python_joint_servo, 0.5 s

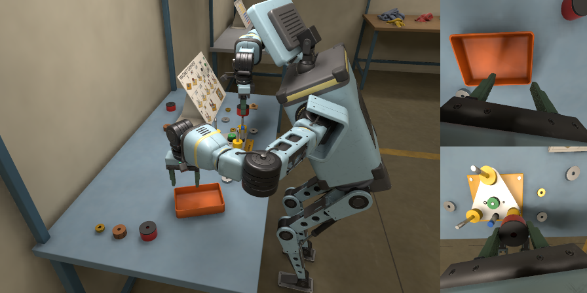R joints 148 9 -94 107 117 -83 78, 363 32 188, 0 0 -100, 29 -96 0, 53. L joints 135 75 -104 105 -86 90 -48, 464 442 80, 0 0 -100, 98 22 0, 74. Torso joints 372. Base. Camera 91 1171 774, 26 -79 -56, -95 -31 -1
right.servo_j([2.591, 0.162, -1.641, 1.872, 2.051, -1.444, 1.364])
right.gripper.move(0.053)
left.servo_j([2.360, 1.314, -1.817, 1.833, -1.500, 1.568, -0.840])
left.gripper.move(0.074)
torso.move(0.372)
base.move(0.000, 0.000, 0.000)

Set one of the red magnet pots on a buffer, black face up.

right.servo_j([2.553, 0.156, -1.680, 1.900, 2.000, -1.400, 1.384])
right.gripper.move(0.042)
left.servo_j([2.360, 1.313, -1.816, 1.832, -1.500, 1.568, -0.840])
